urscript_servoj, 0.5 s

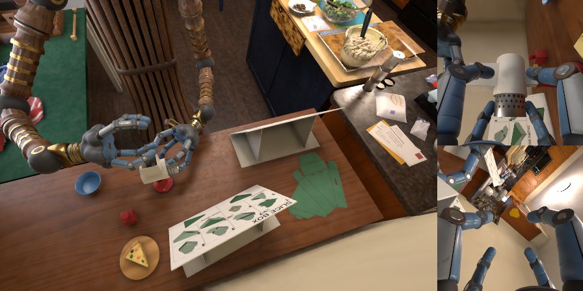R joints 52 54 -74 100 133 -53 -68, 687 -13 371, 2 100 3, 0 -3 100, 95, tips 0 -57 179, 57 0 179, 0 58 179, -57 0 179. L joints -75 -12 64 114 78 -38 -15, 675 4 159, 65 -76 1, -54 -47 -70, 89, tips 0 54 179, 54 0 179, 1 -55 179, -55 1 179. Torso joints 352. Base. Camera 1051 84 927, -44 16 -88, 29 96 3
servoj([0.9078, 0.9472, -1.2971, 1.7467, 2.3221, -0.9324, -1.1862]) # right
rq_move(131) # right
set_thumb([0.000, -0.057, 0.179]) # right
set_index([0.057, 0.000, 0.179]) # right
set_middle([0.000, 0.058, 0.179]) # right
set_ring([-0.057, 0.000, 0.179]) # right
servoj([-1.3167, -0.2076, 1.1118, 1.9858, 1.3542, -0.6558, -0.2642]) # left
rq_move(139) # left
set_thumb([0.000, 0.054, 0.179]) # left
set_index([0.054, 0.000, 0.179]) # left
set_middle([0.001, -0.055, 0.179]) # left
set_ring([-0.055, 0.001, 0.179]) # left
set_torso([0.352])
set_base([0.000, 0.000, 0.0000])

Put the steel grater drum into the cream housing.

servoj([-1.3213, -0.1938, 1.0961, 1.9840, 1.3250, -0.6432, -0.2507]) # left
rq_move(131) # left
set_thumb([0.000, 0.064, 0.179]) # left
set_index([0.064, 0.000, 0.179]) # left
set_middle([-0.013, -0.051, 0.175]) # left
set_ring([-0.049, -0.013, 0.175]) # left
set_base([0.000, 0.000, -0.0001])
